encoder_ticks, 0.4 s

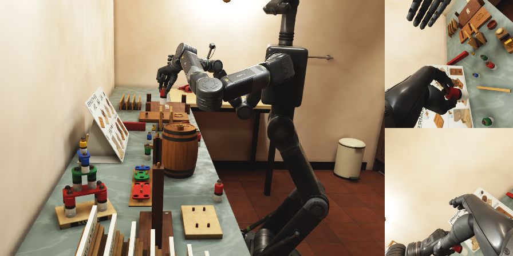R joints 24 11 -14 125 41 -48 81, 472 -28 432, 20 98 9, 98 -21 7, 96, tips 15 -12 123, 21 106 124, 4 106 125, -13 107 122, -28 104 102. L joints 67 43 -55 112 59 -75 2, 504 127 300, 29 14 -95, -60 79 -7, 23, tips 16 -27 124, 24 -65 125, 6 -65 125, -10 -43 56, -22 -41 51. Torso joints 389. Base. Camera 59 1665 602, 19 -94 -28, -98 -21 5
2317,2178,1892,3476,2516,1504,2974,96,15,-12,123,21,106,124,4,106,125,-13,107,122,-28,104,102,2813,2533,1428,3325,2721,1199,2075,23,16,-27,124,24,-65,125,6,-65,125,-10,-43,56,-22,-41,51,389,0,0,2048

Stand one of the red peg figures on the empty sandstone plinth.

2317,2174,1890,3479,2510,1501,2975,96,15,-12,123,21,106,124,4,106,125,-13,107,122,-28,104,102,2812,2537,1430,3329,2723,1200,2075,9,16,-39,121,23,-60,124,6,-59,123,-10,-43,55,-21,-40,52,389,-13,50,2097
